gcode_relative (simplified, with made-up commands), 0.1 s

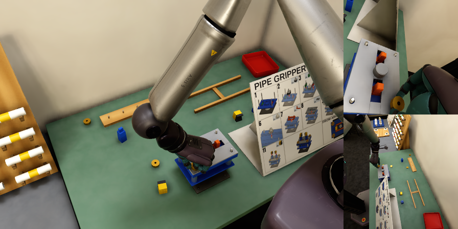R 373 100 127, 1 0 -100, -55 -84 0, 9, tips 16 29 124, 16 63 125, 7 44 63, -10 41 57, -21 41 52. Camera 64 433 807, 53 -43 -73, -63 -78 0

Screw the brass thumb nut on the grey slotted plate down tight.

G91 G1 X-0.3 Y0.3 Z0.1 A0.0 B0.2 C-7.0 S0.0
M100 (thumb) -3.2 -9.0 2.0
M100 (index) -0.4 8.2 2.0
M100 (middle) 0.0 -1.2 1.0
M100 (little) -0.3 0.0 1.2
